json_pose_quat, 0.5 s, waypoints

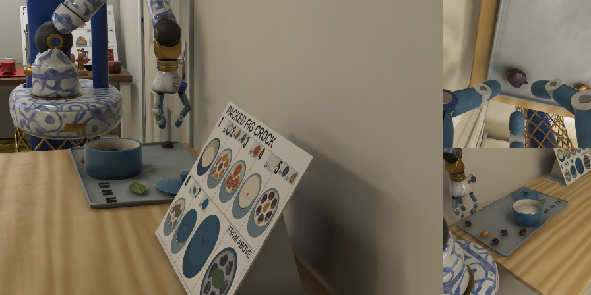R 338 287 880, 0 -1 -100, -26 -97 1, 37, tips 0 -28 146, 22 13 146, -22 13 146. Base. Camera 2337 -142 1341, -93 27 -25, 28 96 1
{"arm": {"position": [0.338, 0.287, 0.880], "rotation": [0.004, 0.991, -0.132, 0.001], "gripper": 0.037, "thumb": [0.000, -0.028, 0.146], "index": [0.022, 0.013, 0.146], "middle": [-0.022, 0.013, 0.146]}, "base": [0.000, 0.000, 0.000]}

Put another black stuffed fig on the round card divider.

{"arm": {"position": [0.338, 0.288, 0.865], "rotation": [0.002, 0.993, -0.119, 0.001], "gripper": 0.038, "thumb": [0.000, -0.027, 0.146], "index": [0.024, 0.014, 0.146], "middle": [-0.024, 0.014, 0.146]}}
